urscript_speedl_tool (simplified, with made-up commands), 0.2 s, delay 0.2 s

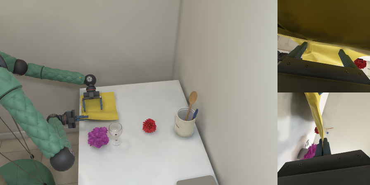R -330 1360 1245, 99 4 17, -6 -83 55, 2. L -313 1429 1391, 13 61 -78, 99 0 17, 106. Camera 1446, 0 67 74, 100 -1 0

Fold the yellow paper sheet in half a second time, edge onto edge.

right: speedl(in_tool([0.008, 0.106, 0.000, 0.03, -0.01, -0.70]), a=5)
right: rq_move(255)
left: speedl(in_tool([0.000, 0.000, 0.000, 0.00, 0.00, 0.00]), a=5)
left: rq_move(9)
